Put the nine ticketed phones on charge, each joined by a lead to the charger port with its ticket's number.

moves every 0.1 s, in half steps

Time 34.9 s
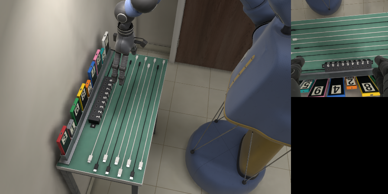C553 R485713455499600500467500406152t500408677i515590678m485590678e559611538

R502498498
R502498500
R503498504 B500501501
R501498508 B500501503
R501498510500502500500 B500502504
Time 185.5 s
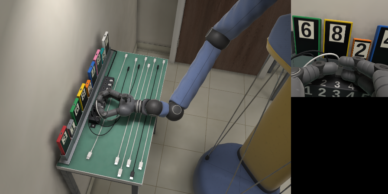C553 R453757436401509515514495599004t500484659i515508660m485514661e595719509

hold
hold
hold
hold
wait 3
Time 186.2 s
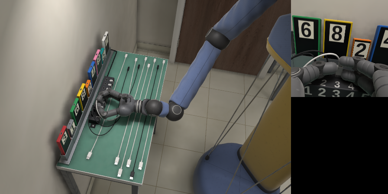C553 R453757436401509515514495599004t500484659i515508660m485514661e595719509

R498498500
R496498501
R496500501
R498500500
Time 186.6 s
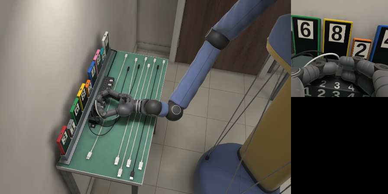C553 R452757436401509515514495599004t500484659i515508660m485514661e595719509

R498500500
hold
hold
hold
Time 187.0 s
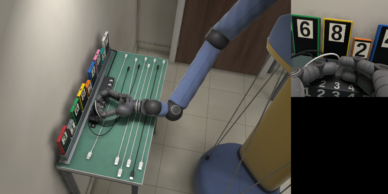C553 R452757436401509515514495599004t500484659i515508660m485514661e595718509

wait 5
Rt500508496i500494497m500491496
Rt500513492i500490494m500487493
R500496500t500518489i500486491m500483491
hold
R500498500500502500500
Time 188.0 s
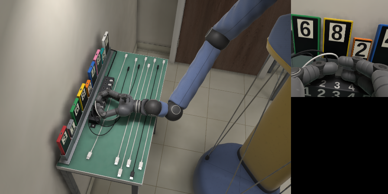C553 R452757436401509515514495599003t500485659i515506660m485514661e595719509

R500502500500502498500t500519488m500482490
R500504500
R500506500501500496500
R498508502501502496500
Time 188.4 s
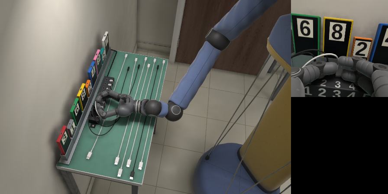C553 R452758436402511515515495599003t500485659i515506660m485515661e595719509

R498510502501502496500
R498512502
R498510502502502498500
R500514502501502496500
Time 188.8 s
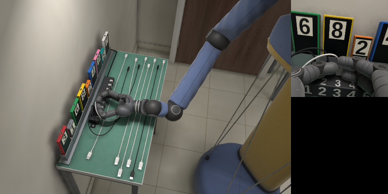C553 R452758436402513516515495599003t500485659i515506660m485515661e595719508

R500516502
R500516502501500496500
hold
hold
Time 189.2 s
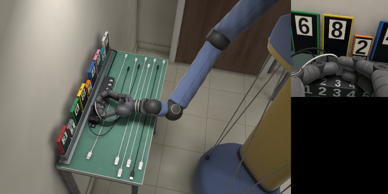C553 R452758436402515516515495599003t500485659i515506660m485515661e595719508

R500510500
R500504500
R500498500
R500492502
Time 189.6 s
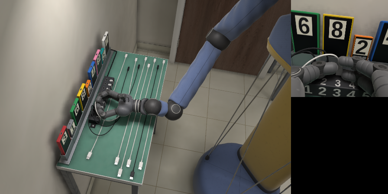C553 R452758436402515516515495599003t500485659i515506660m485514662e596719509

hold
hold
R500498500
R502502498
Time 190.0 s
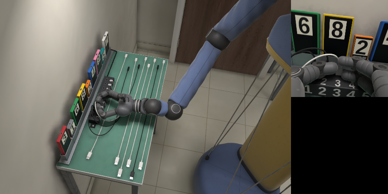C553 R452758436402515516515494599003t500485659i515506660m485514662e596719509

R502500498
R502496498i500487492e492498499
Rt500513491i500493494m500487492
Rt500502497i500504498m500497496
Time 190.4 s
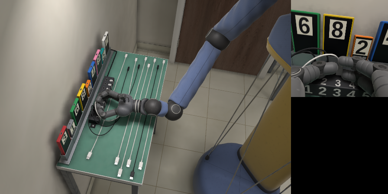C553 R452758436403515516516494599003t500485659i515506660m485515662e595719508

Rt500495500i500512500m500504498
R502496500t500493501i500512501m500505499
Rt500493501i500510501m500505500
Rt500494500i500504500m500502500
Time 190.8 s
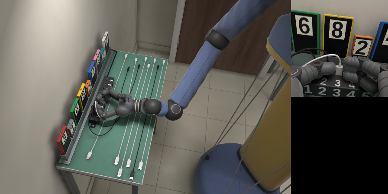C553 R452758436403515516516494599016t500481658i515519660m485519660e595719509

Rt500496501i500501500
hold
hold
hold
R510494497
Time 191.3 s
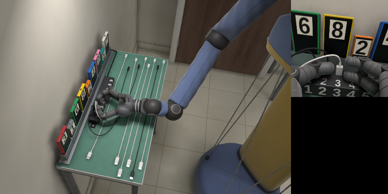C553 R452758436403515516516494599020t500477659i515520660m485519660e595719509

R520492495t500500501
R526490495
R530486496500498500500t500501500
R542470497497484492500t500502499e527480565
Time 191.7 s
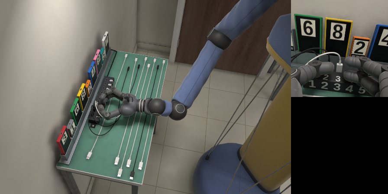C553 R456757435402516516515494599020t500478659i515520660m485519660e598719510

R554450497492468483500e551462614
R556440493501458480500e555452626
R552444479516454482500e522440620
R539456463535454489500e475436600
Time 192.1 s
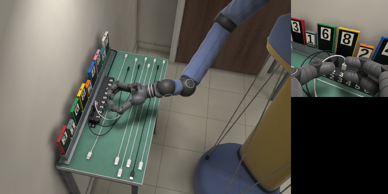C553 R467747432404528492489492599018t500479658i515520660m485519660e607711532

R528466450552454495500e443442574
R521476443562456498500e432450551
R521476443564456500500e431454539
R521472443564456500500e428454532
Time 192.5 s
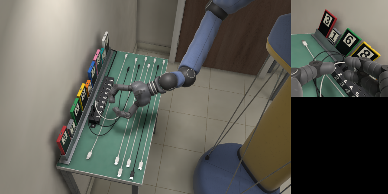C553 R472742420411540476457450576018t500479658i515520660m485519660e595701542

R523474443564456500500e426458524
R521474443563456500500e423460514
R520474441564456500500e420464504
R523478445563456502500e424462502
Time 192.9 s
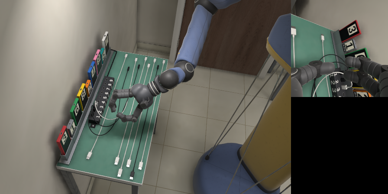C553 R477737408420552471441426531018t500479658i515520660m485519660e581695544

R526482452559454504500
R529490462556450509500
R532496470552446513500
R535498473551444518500
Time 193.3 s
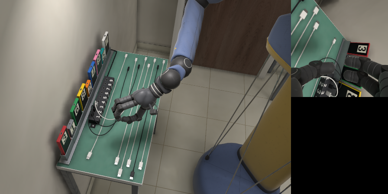C553 R482736401426559466445419478018t500479658i515520660m485519660e569688545

R537498475551444518500
R537500473551444518500
R535500473550444516500e449454511
R535500473550444516500e448456505
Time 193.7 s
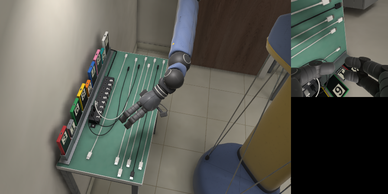C553 R489737396433564461473431433018t500479658i515520660m485519660e560680546

R533498475550444516500e449460499
R535498473548446516500e455468492
R535498473549446518500e456474486
R531500476547446522500e457478483
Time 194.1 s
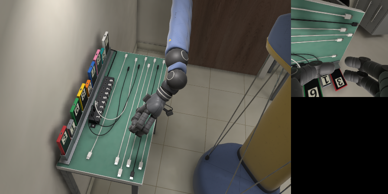C553 R496737391440570460512459410018t500479658i515520660m485519660e550674544

R527500478546446526500
R526500480544446528500
R526498480544446528500
R526498480544446530500
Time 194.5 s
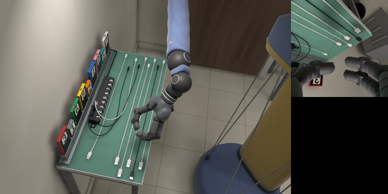C553 R501738387441571461552495415018t500479658i515520660m485519660e543671540

R528500480544446530500
R528500482544446530500
R526500482542448531500e463474479
R526500480544446530500
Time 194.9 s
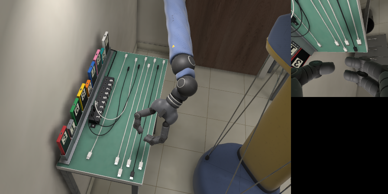C553 R506738383441570460576532444018t500479658i515520660m485519660e535667536

R526500480544448528500
R521504479533460518500
R512508482518482502500e483498480
R501508492511496491500e491506481
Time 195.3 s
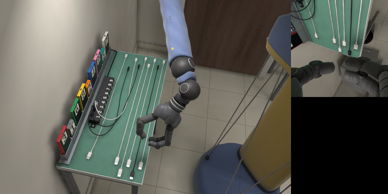C553 R508740380444573462583548471018t500479658i515520660m485519660e529664530

R499508494508500487500e495514476
R499510494508500487500e500522468
R497510494510502487500e495524460
R497510492510502487500e488520453
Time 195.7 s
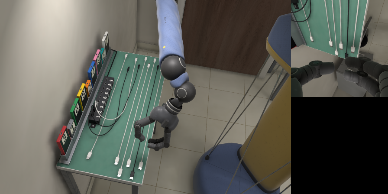C553 R507742378450580466587543474018t500479658i515520660m485519660e528668524

R497510492510502487500e483514450
R496514488514502482500e469510431
R494518483517502476500e458502409
R491522479520502471500e456500399
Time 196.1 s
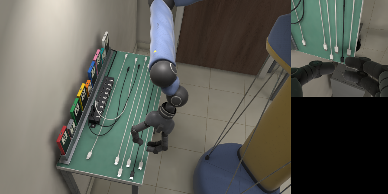C553 R506746376462588473592533477018t500479658i515520660m485519660e523670511

R491524477524502469500
R491526477524502467500
R493526477524500467500e451468402
R493524477524500469500e439442403
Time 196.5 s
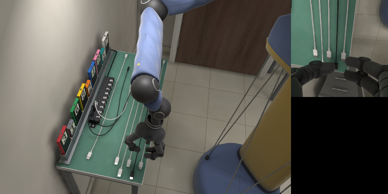C553 R504752372483598487597515481018t500479658i515520660m485519660e514668491

R493522475522502471500e439430405
R493520479521502473500e453440417
R494512487514500480500e470460443
R499504492507500489500e486480468
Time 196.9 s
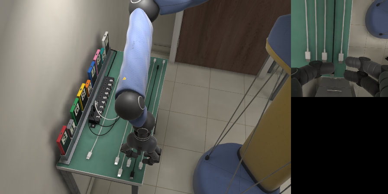C553 R503757369499600499598501481018t500479658i515520660m485519660e504656475

R502500498503500496500
hold
hold
hold
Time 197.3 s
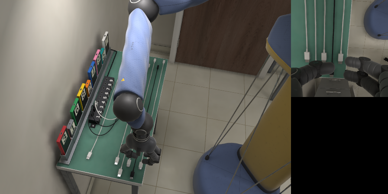C553 R503757369500600500598500481018t500479658i515520660m485519660e503655473

R504506499500500502500e498496500
R504516503e496492503
R507530507501500504500e492486503
R507536509e490482503
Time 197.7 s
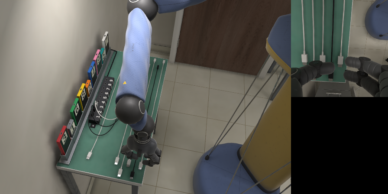C553 R504762370498600501598502481018t500479658i515520660m485519660e503653473

R509540511501500504500e490480501
R509540511501498504500e492482497
R507534505e493486495
R504526501e496490497
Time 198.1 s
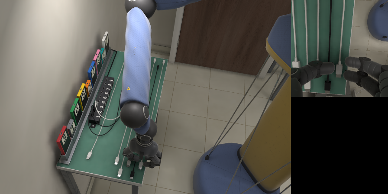C553 R504770372496600501598504482018t500479658i515520660m485519660e501650472

R502520500e498496498
R502516500
hold
R504502499
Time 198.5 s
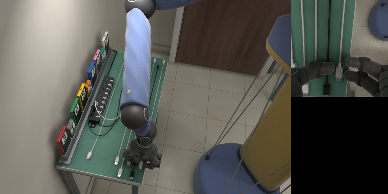C553 R504772372496600501598504482018t500480658i515520660m485519660e500649471

hold
Rt500500501
hold
R504498499
R504496499
